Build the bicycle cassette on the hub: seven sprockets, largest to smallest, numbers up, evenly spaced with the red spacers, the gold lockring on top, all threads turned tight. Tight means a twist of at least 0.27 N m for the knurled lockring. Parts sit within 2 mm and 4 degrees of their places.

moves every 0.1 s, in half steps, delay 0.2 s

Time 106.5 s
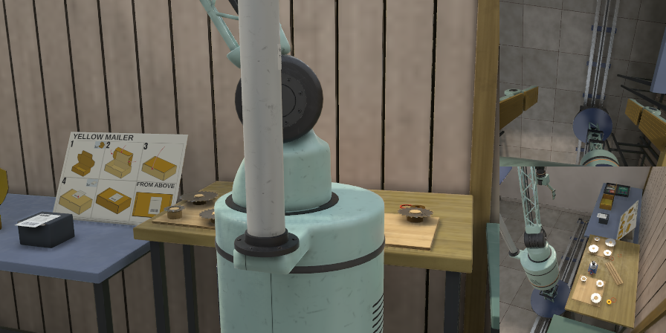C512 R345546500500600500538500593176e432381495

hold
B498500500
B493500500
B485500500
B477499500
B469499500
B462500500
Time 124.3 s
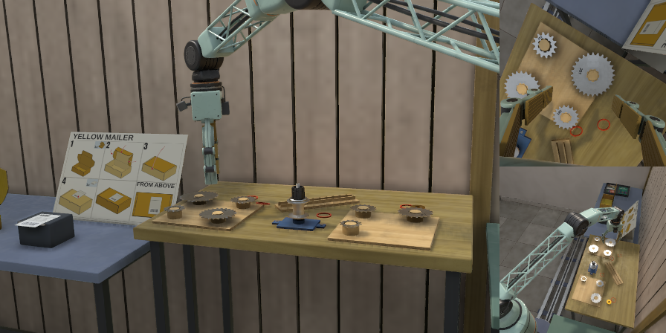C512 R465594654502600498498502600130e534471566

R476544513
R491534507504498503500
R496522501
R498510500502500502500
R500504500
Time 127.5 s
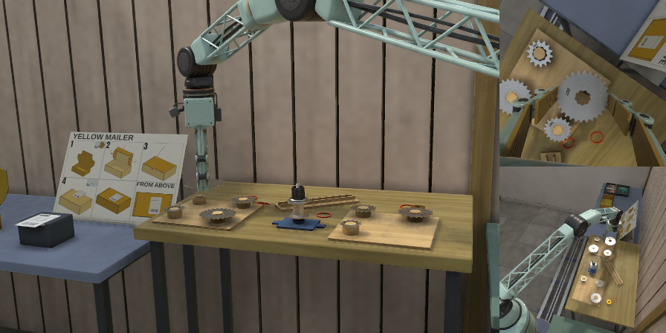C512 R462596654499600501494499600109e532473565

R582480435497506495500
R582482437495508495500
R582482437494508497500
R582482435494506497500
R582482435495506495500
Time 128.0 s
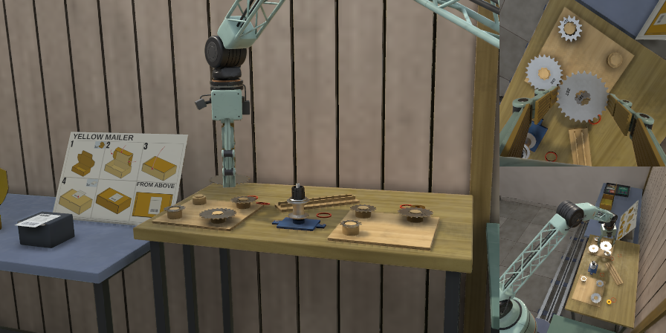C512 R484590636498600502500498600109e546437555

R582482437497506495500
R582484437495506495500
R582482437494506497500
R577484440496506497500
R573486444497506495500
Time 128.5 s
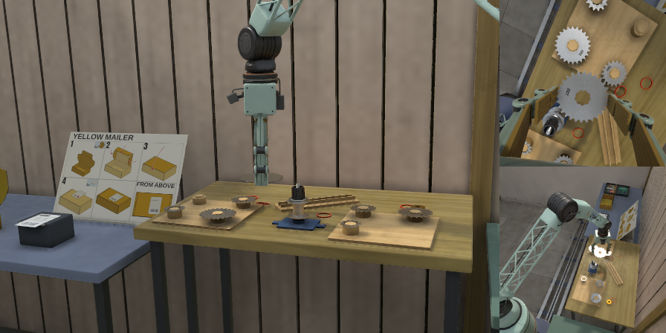C512 R505586619499600502505498600109e556421547

R561490452497506495500
R550494463495504495500
R532504476
R514514488496502497500
R502518498
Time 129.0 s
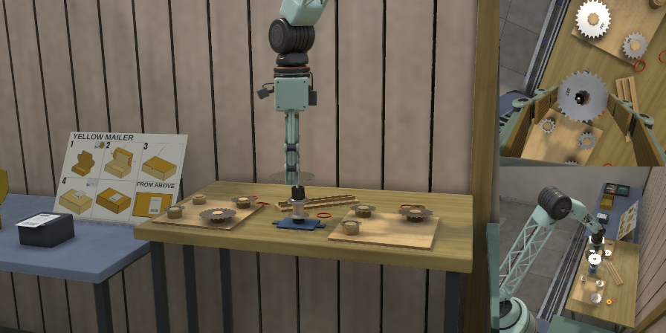C512 R523583605499600502510499599109e566408540

R500510502
hold
R500500500
hold
hold
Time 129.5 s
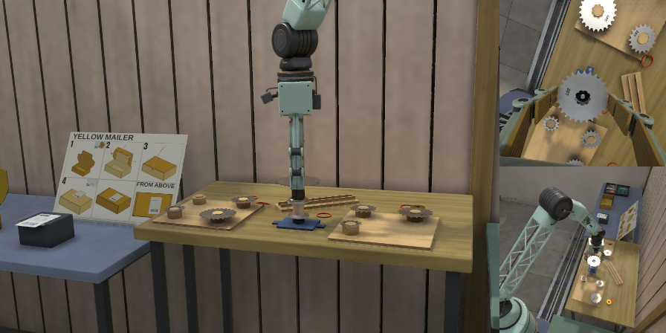C512 R525585603500600500511500599109e565409541

hold
R500506502
R500514502
R500518500
R500516500
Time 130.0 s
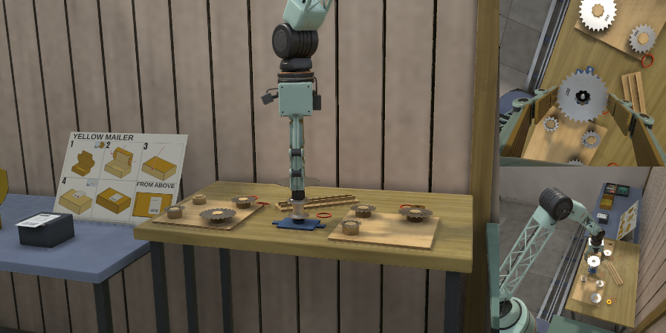C512 R525587603500600500511500599109e565410541

R500512500
R500510500
hold
hold
hold
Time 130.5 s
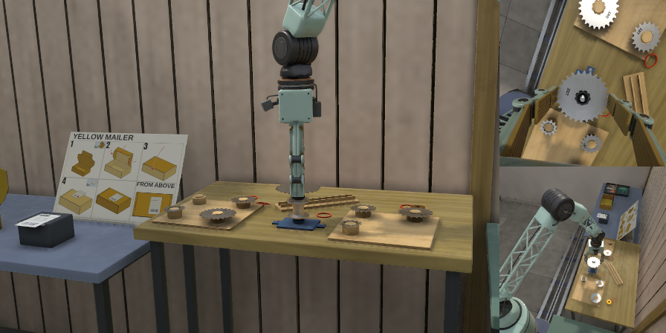C512 R525590604500600500511500599109e564412543

R500508500
R500516500
R500524500
R500524500
R500518500
R500512500
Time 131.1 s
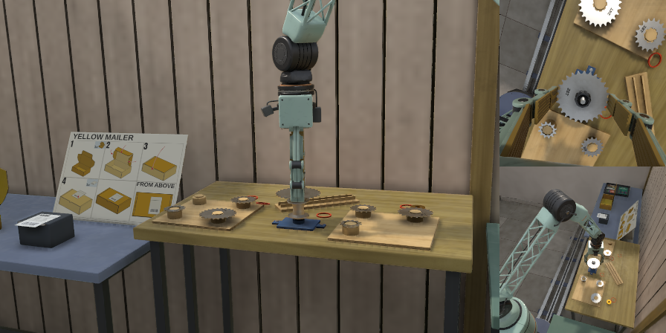C512 R525594603500600500511500599109e563414545

hold
hold
hold
R500502500500500500521
hold
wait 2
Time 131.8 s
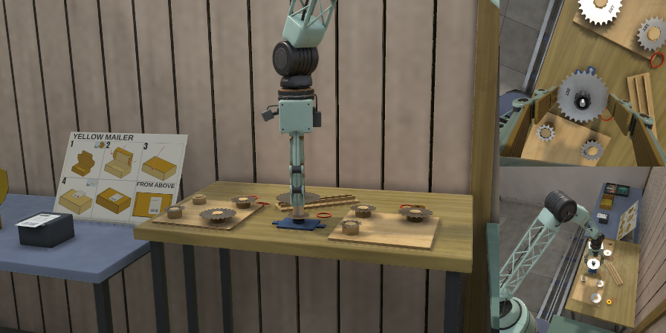C512 R525596604500600500511500599109e562416546

hold
hold
R500498500
R500488500
R502472502
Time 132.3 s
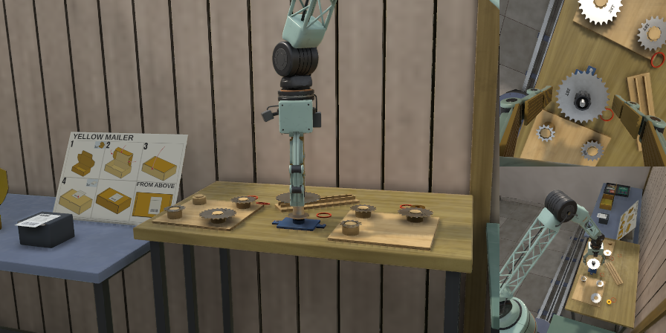C512 R525597604500600500511500599131e562416546

R511448510500494500500
R521436521500488500460
R543450540500478500460
R558482559500470500460
R567520566498466500460
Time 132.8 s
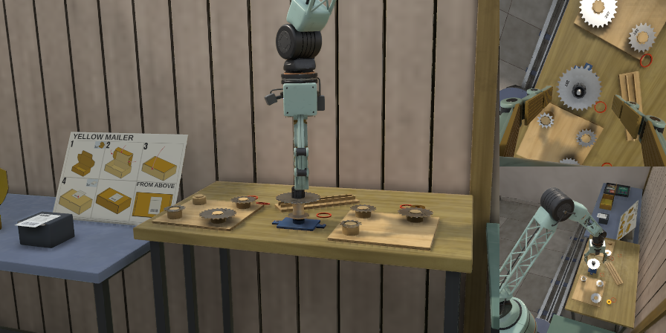C512 R528585607500600501505499600126e567410543

R562546561500468500460
R542568544502478498465
R525580524502488498500
R509574509
R503560505
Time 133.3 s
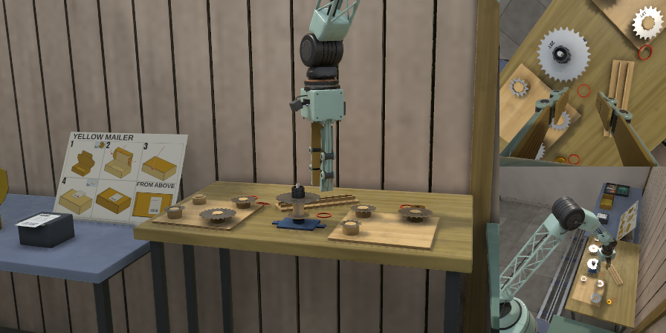C512 R543595621499600499479501598056e575417554

R500538498
R500526498
R500512500
R500504502
hold
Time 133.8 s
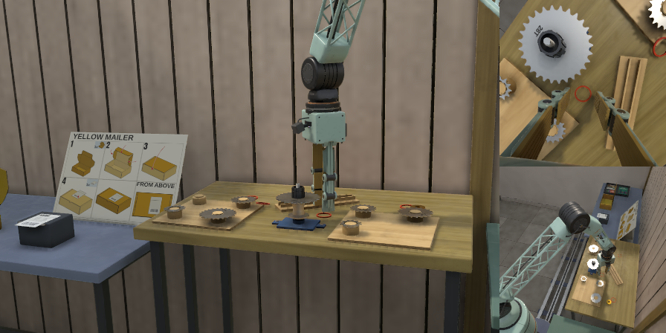C512 R544607622500600500478500598056e573426561

hold
R500508500
R500516500
R500522500
R500520498
R500514498
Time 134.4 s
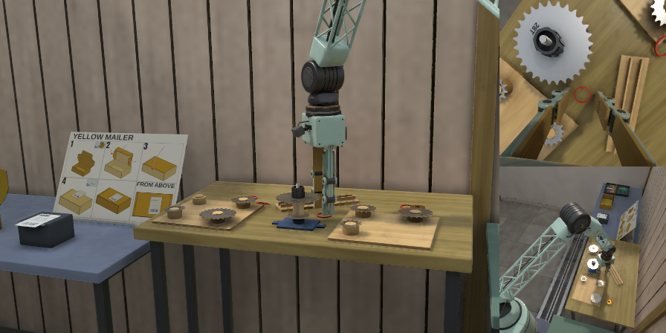C512 R543610622500600500478500598056e572427562

R500508500
hold
R500502500500500500475
hold
hold
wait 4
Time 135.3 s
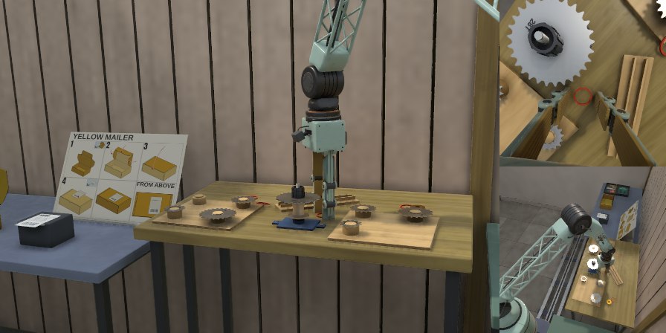C512 R544612622500600500478500598056e571429564

R500502502
hold
hold
hold
hold
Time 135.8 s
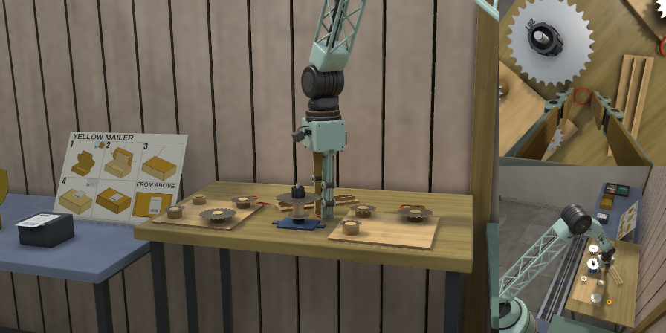C512 R544612622500600500478500598040e571429564

R500490500
R500476500
R500450500
R500428498
R495410493
R484406484
R466418467
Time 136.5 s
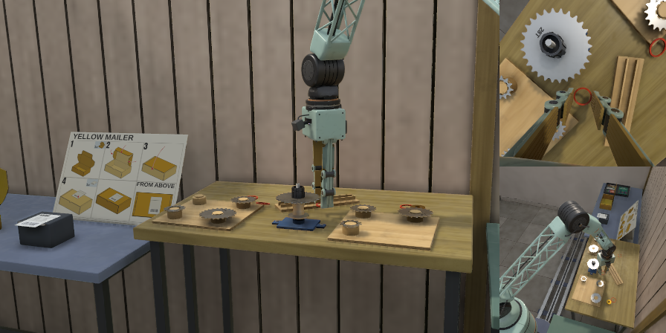C512 R543602622500600501478499598040e574422559

R451434450
R440458443
R440474443498502500500
R449486450
R463496460
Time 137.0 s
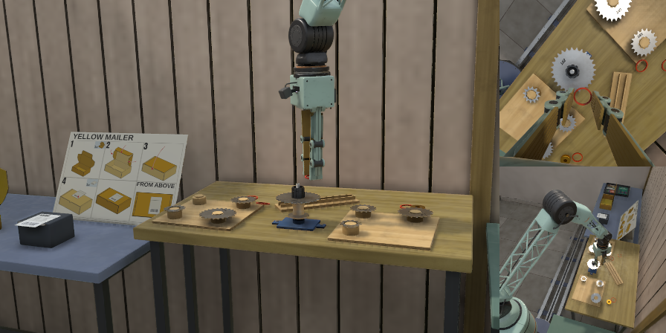C512 R534582612500600501478499598040e572409544

R479508479
R491514493
R498512500
R500508500
hold
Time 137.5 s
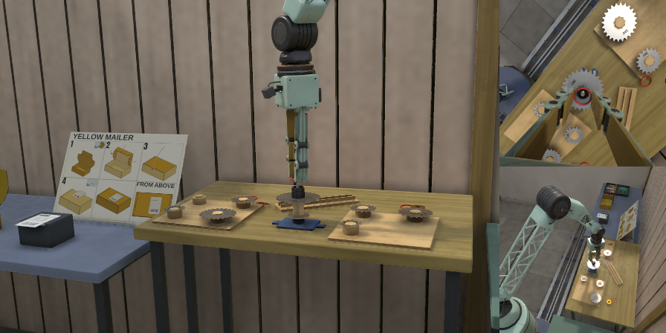C512 R525582603500600500479500598040e566407539

hold
hold
R500508500
R500516500
R500520500
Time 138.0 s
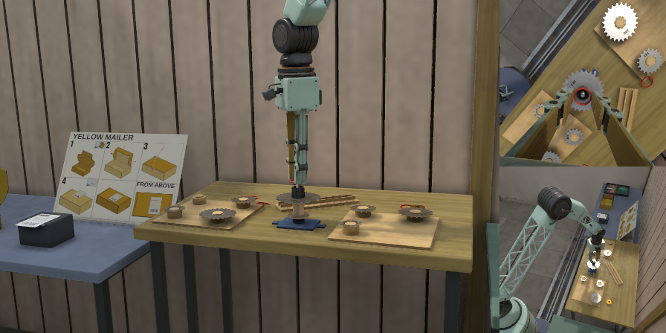C512 R525583603500600500479500598040e566408540

R500518500
R500518500
R500518500
R500522500
R500526500
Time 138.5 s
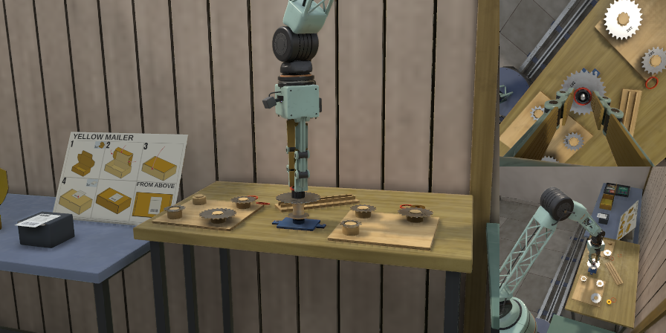C512 R525589603500600500479500598040e565411543

R500524500
R500514500
R500504500
R500502500
hold
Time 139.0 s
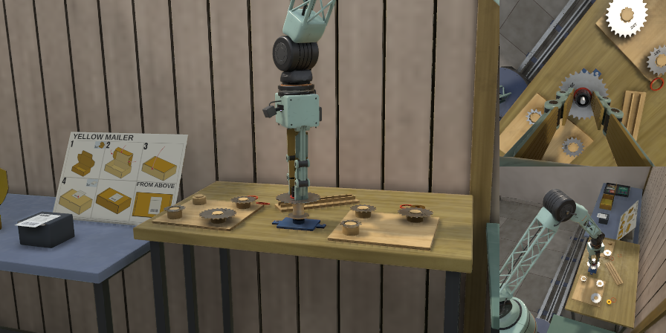C512 R525593603500600500479500598040e563414545

hold
R500502500500500500515
hold
hold
hold
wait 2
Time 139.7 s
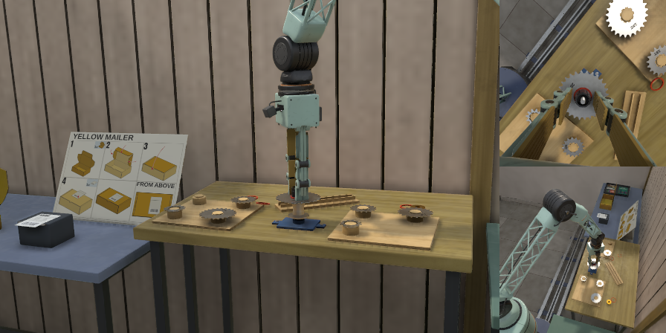C512 R525593603500600500479500598055e563414545

R500496500
R500486500
R494466501
R483446504
R459452506500500500540
R428484512500500500540
